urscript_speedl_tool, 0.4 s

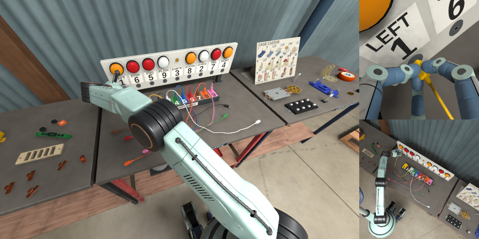R -323 444 604, 4 56 83, 58 66 -47, 5, tips 0 -6 141, 11 6 144, -12 4 144. Base. Head -18 50. Camera 567, 0 76 65, 100 0 0

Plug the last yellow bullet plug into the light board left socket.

speedl(in_tool([0.000, -0.008, 0.012, 0.00, 0.00, 0.00]), a=5)
rq_move(241)
set_thumb([0.000, 0.005, -0.006])
set_index([0.006, -0.012, 0.003])
set_middle([-0.008, -0.011, 0.003])
set_base([0.000, 0.000, 0.000])
set_head([0.00, 0.00])
